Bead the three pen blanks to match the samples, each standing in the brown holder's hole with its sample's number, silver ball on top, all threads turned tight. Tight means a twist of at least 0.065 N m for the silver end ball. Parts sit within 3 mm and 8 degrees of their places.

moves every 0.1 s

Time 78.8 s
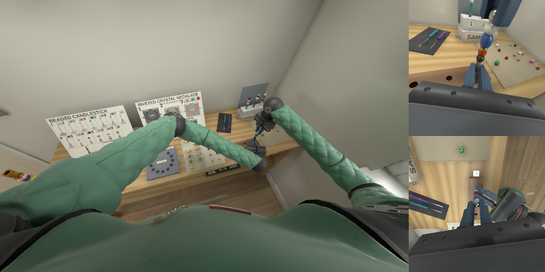C555 R586668371500600500540500408013e657637269 L586691372516533593599500483009e467616343

R498498498500555500500
R498498499500556500500
R498498499500556499500
R499499499500552499500e462530495
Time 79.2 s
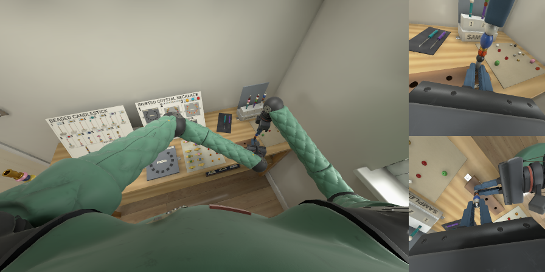C555 R586668371500600500463500407013e643651265 L586691372516533593599500483009e467616343

R499498499500533500500
R499498499500513500500
hold
hold
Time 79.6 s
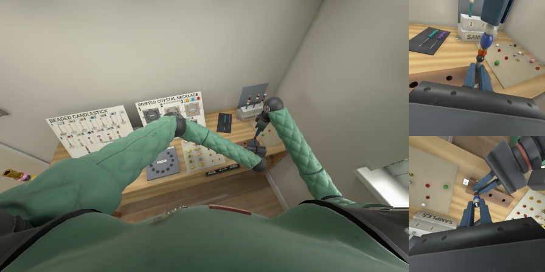C555 R587669371500600500437500422013e637656263 L586691372516533593599500483009e467616343

R498498499500492500510
R498499499500482500508
R499499499500467500500
R499499499500454500500e534470511
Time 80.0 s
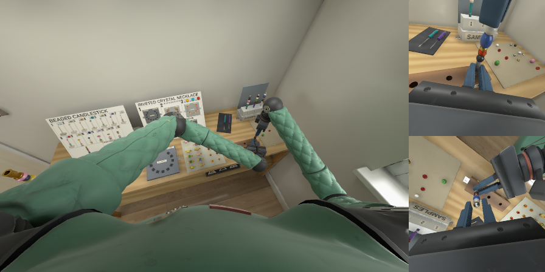C555 R586669371500600500451500413023e642652265 L586691372516533593599500483009e467616343

R500498499501448500500
R499497499500446500500
R499498498500445500500
R499497499500445501500
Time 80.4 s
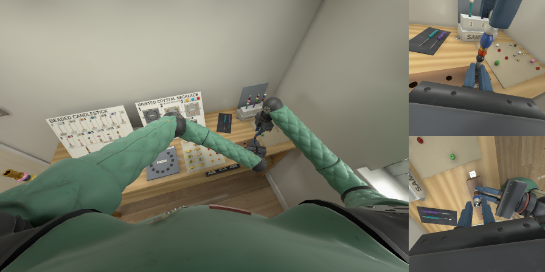C555 R586669371501600500532500405021e656638269 L586692372516533593599500483009e467617343

R499498499500446501500
R499498499500446500500
R499498499500446500500
R499498499500446500500
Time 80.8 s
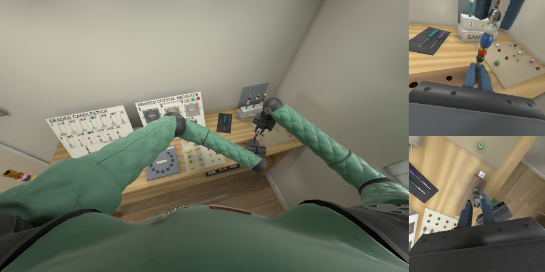C555 R586669370500600500584500446021e665627273 L586692372516533593599500483009e467617343

R499498499500447500500
R499498499500447500500
R499498499500446500500
R499498499500445500500
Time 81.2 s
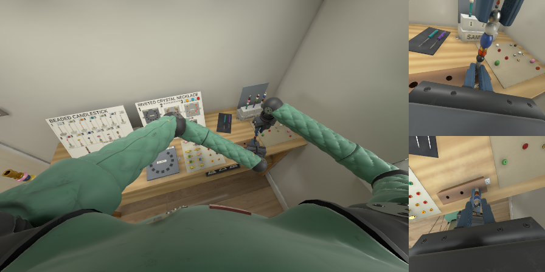C555 R586669371500600500596500528021e670618277 L586692372516533593599500483009e467616342

R499498499500445500500
R499498499500445500500
R499498498500446500500
R499498499500446500500
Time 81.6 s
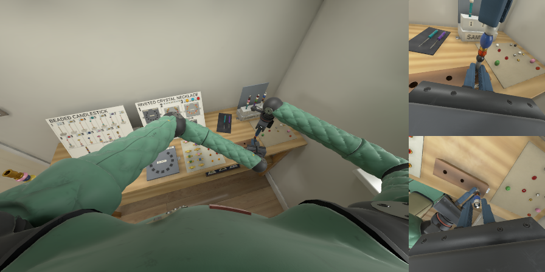C555 R586669371500600500548500588021e673610280 L586691372516533593599500483009e467616342

R499498499500446500500
R498498499500446500500
R499498499500446500500
R499498499500445500500
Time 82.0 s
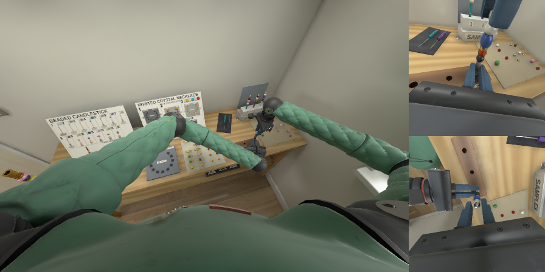C555 R586669370500600500474500597021e675604282 L586691372516533593599500483009e466616342

R499498499500446500500
R499499498500445500500
R499498499500445500500
R499498499501453500488
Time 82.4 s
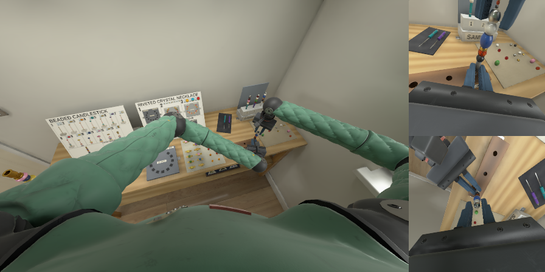C555 R586669370500600500420500559021e677600284 L586691371516533593599500483009e466616342

R499498499501489500500
R499498499500529500500
R499498499500551500500
R499498499500556500500
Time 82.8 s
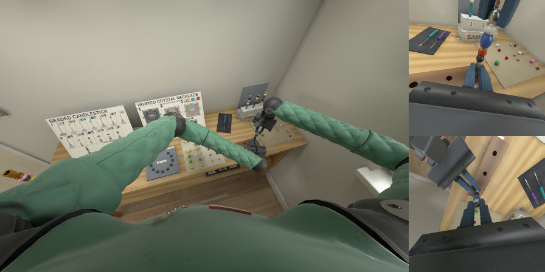C555 R586669371500600500426500567013e676601284 L586691371516533593599500483009e466616342

R499498499500555500500
R499499499500556500500
R499499499500556500500
R499498498500556500500
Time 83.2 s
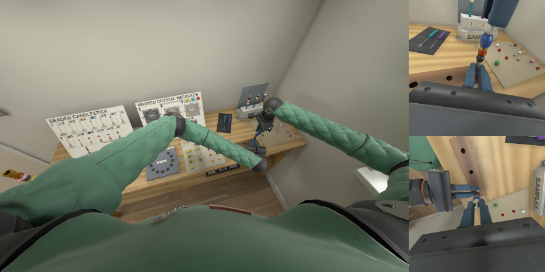C555 R586669371500600500486499599013e675606281 L586692371516533593599500483009e466616342

R499498498499555500500
R499498499499555500500
R499499499500557500500
R499499499500556500500
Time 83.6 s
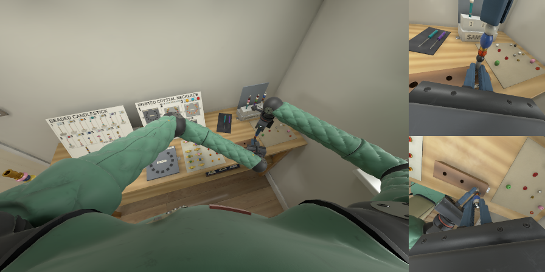C555 R586669371500600500568500573013e672612279 L586691371516533593599500483009e466617342

R499498499500555500500
R499498499500556500500
R499498499500556500500
R499499499500556500500
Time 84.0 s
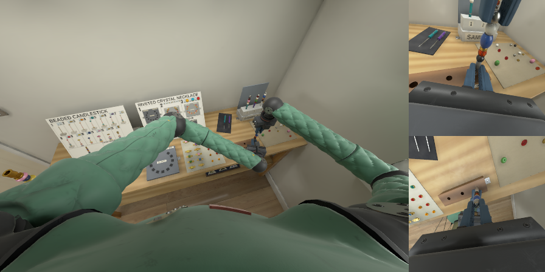C555 R586669371500600500600500504013e669620275 L586691372516533593599500483009e466616342

R499499499500556500500
R498498498500557500500
R499498498500557500500e482525494
R498499499500555500500
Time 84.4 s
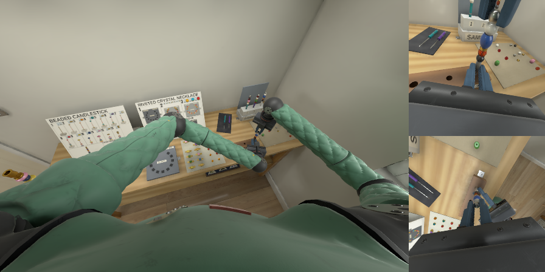C555 R586669370500600500579501438013e663630272 L586691371516533593599500483009e467617342

R499499499500555500500
R499498499500555500500
R499498499500555500500
R498498499500556500500
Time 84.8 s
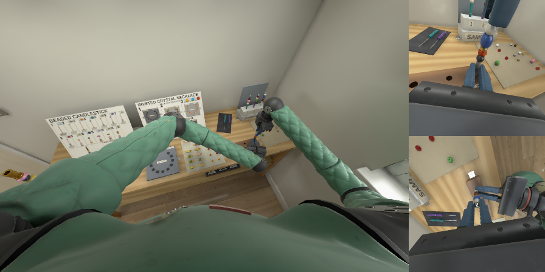C555 R586669371499600500502500400013e653642267 L586691372516533593599500483009e467616343

R498499499500556500500
R498499499500552500500e463530495
R499498499500533499500
R499498499
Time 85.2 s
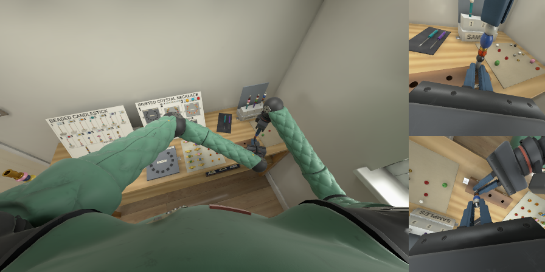C555 R586669371500600500439500421013e640654264 L586691372516533593599500483009e467617343

hold
R499499499500500500500
R499498499500499500510
R498498499500492500508
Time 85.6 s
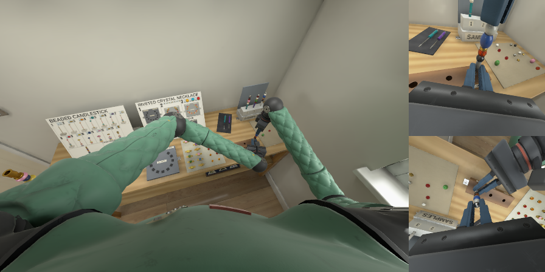C555 R586669371500600500437500422016e639654264 L586691372516533593599500483009e467617343

R498499499500482500500
R499499499500468500500
R500498499500454500500
R500497499500447500500e535466514
